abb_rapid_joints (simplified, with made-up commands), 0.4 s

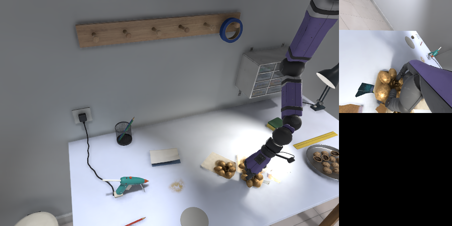R joints -40 -23 81 35 -36 21, 225 29 16, -12 -11 -99, 98 -17 -10, 9, tips 18 26 104, 18 68 105, 7 32 72, -8 29 66, -17 31 58. Torso joints 492. Base. Camera 983 216 904, -56 -54 -63, -72 70 4
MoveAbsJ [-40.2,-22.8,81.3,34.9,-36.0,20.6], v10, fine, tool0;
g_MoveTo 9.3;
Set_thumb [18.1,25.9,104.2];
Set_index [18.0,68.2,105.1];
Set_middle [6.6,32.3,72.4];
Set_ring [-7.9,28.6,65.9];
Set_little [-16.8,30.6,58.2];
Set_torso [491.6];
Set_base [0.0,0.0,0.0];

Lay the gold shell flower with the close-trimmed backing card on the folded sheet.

MoveAbsJ [-40.7,-23.6,84.4,36.2,-38.1,19.2], v40, fine, tool0;
g_MoveTo 0.0;
Set_thumb [18.4,34.7,100.4];
Set_index [18.9,58.2,101.1];
Set_middle [6.6,32.4,70.6];
Set_ring [-8.0,28.6,63.4];
Set_little [-16.9,30.6,57.6];
Set_base [0.2,-0.1,0.0];
